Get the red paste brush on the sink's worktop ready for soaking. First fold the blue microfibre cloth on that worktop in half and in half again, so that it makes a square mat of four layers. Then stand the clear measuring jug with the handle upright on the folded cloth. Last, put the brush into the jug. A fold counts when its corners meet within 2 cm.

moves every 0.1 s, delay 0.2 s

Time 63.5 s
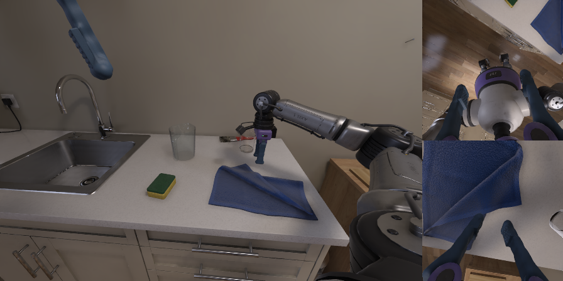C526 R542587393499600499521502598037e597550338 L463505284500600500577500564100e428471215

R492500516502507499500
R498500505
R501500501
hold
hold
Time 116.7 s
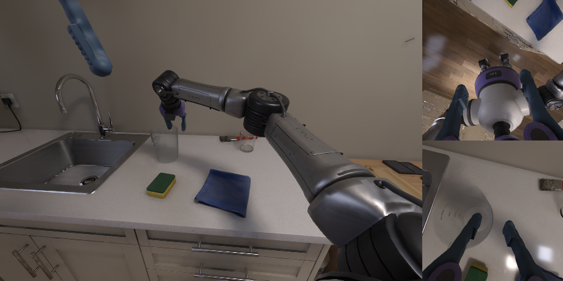C526 R463569419498586551599508491043e534531352 L463504284500600500577500564100e429471215

R501512501
hold
R500500500
R500500500500500500460
R500500500500500500460
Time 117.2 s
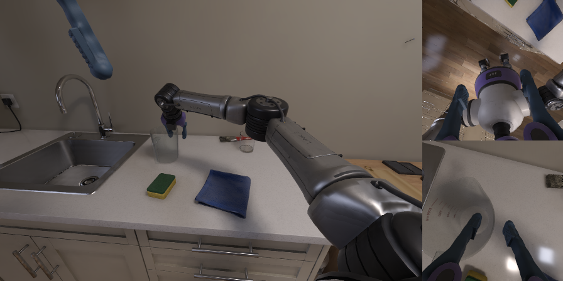C526 R463576420498586550599508491043e534534352 L463505284500600500577500564100e428471215

R500500500500500500460
R500499500500500500471
hold
hold
hold
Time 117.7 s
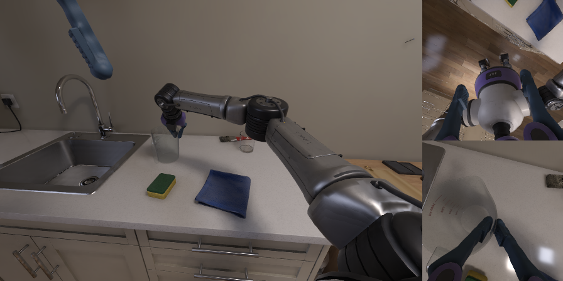C526 R463576420498586550599508491002e534534352 L463505284500600500577500564100e429471215

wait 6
R500499499
hold
hold
hold
R500491500
R500482500
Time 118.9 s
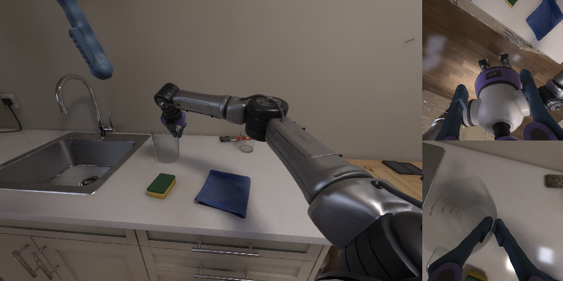C526 R463576419498586550599508491002e534534352 L463505284500600500577500564100e429471215

R500475500
R500473500500500501500
R499475499
R500480499
R500488500
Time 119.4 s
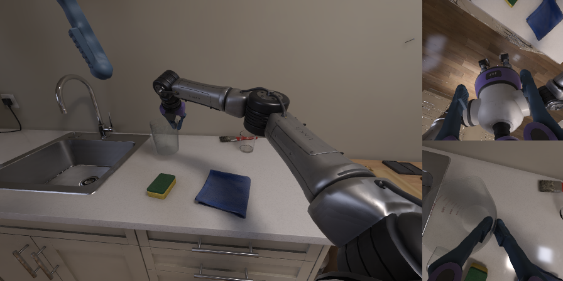C526 R463564419497586550599508491002e533529351 L463505284500600500577500564100e429471215

hold
hold
hold
hold
R510499490
R521499480
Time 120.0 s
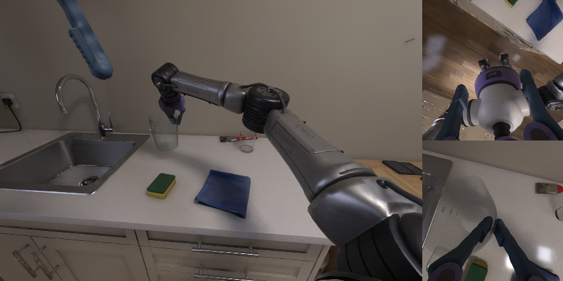C526 R463561419497586550599508491002e532528351 L463505284500600500577500564100e429471215

R531499472500500501500
R536500466
R539500464499500501500
R540499463
R540500463e546502492
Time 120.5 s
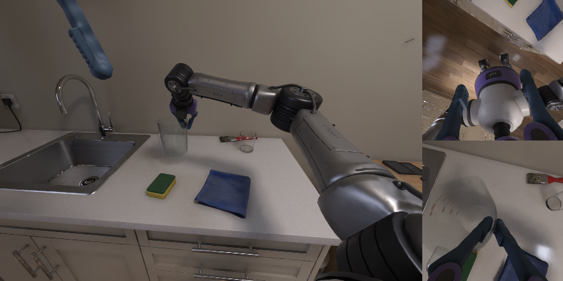C526 R480561404496586551599509491002e557529352 L463505284500600500577500564100e429471215

R539500463e545502489
R539500462499500501500
R539500463
R539499463
R539499463
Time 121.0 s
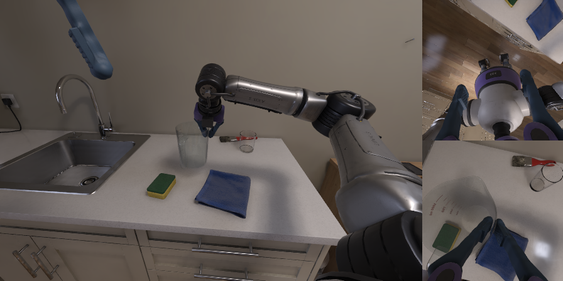C526 R502561384495586551599511492002e582532346 L463505284500600500577500564100e428471215

R539500463
R538502465
R531509471
R522516479
R511520489
